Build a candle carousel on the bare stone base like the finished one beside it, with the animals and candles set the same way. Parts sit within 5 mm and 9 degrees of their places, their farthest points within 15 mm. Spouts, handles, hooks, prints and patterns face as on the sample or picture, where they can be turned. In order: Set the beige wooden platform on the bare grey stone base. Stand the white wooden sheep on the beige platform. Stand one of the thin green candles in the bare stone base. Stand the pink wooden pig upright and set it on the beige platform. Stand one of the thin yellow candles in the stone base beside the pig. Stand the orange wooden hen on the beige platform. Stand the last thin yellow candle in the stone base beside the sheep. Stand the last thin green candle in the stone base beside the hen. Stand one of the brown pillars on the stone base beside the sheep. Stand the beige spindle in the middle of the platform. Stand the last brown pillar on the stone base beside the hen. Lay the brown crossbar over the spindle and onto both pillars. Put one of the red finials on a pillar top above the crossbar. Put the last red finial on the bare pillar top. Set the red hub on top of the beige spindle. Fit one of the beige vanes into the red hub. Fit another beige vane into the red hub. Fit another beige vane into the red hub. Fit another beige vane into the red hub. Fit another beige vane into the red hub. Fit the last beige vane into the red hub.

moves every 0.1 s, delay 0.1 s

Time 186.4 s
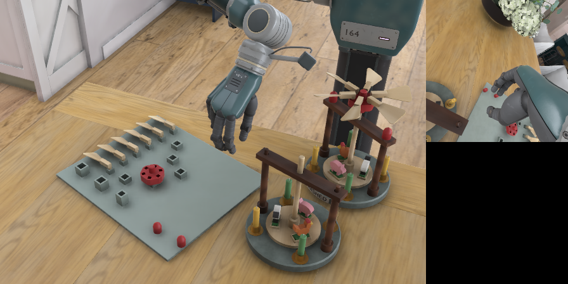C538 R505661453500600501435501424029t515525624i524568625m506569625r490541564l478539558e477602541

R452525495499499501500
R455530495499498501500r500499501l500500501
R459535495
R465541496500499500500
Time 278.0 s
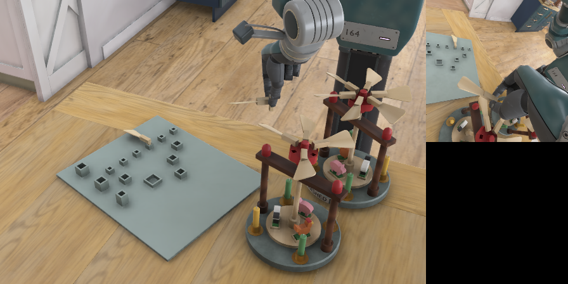C538 R526639456496600495481504598000t515538624i516558625m507545563r490542556l478542551e511580512

R527511471499491501500e535511475
R515520482499495500500e519512483
R504525492499497500500
R499523498
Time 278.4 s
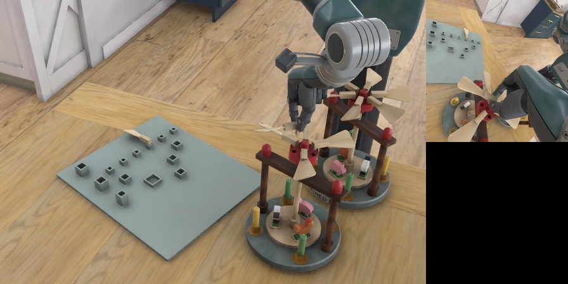C538 R535645445495600493471505595000t515538624i516558625m507545563r490542556l478542551e526584501

R500517500
R501509501
R501503501
hold
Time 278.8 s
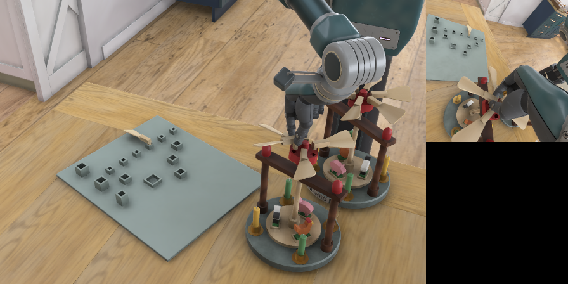C538 R534651444495600493470506595000t515538624i516558625m507545563r490542556l478542551e525587500

hold
R501503499503503500500
R501504498505505500500
R501504498504503500500
R502503500
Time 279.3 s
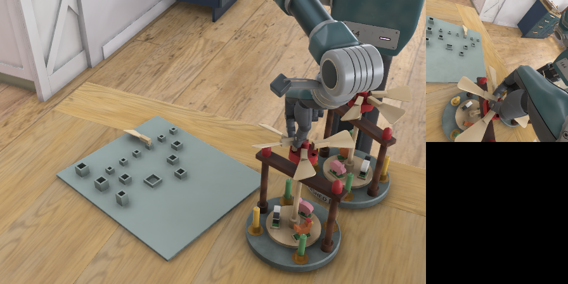C538 R534652443495600497474501597000t515538624i516558625m507545563r490542556l478542551e527590498

hold
R501502502
R500503501
R501504500t503514495i503483493r500501500
